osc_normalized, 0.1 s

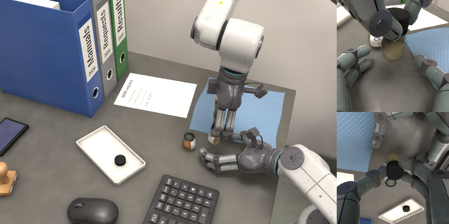R 553 -277 87, 9 -3 -100, 40 92 1, 16, tips 0 -16 145, 12 16 146, -12 17 146. L 554 -272 22, 41 -84 -34, -90 -44 0, 68, tips 0 43 146, 12 -42 147, -12 -42 147. Camera 936 246 740, -31 -65 -69, -91 42 2

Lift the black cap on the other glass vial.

[0.000, 0.000, -0.046, 0.000, 0.000, 0.000, 0.99, 0.000, 0.000, 0.000, 0.000, 0.000, 0.000, 0.000, 0.000, 0.000, 0.000, 0.000, 0.000, 0.000, 0.000, 0.000, -0.08, 0.000, 0.000, 0.000, 0.000, 0.000, 0.000, 0.000, 0.000, 0.000]
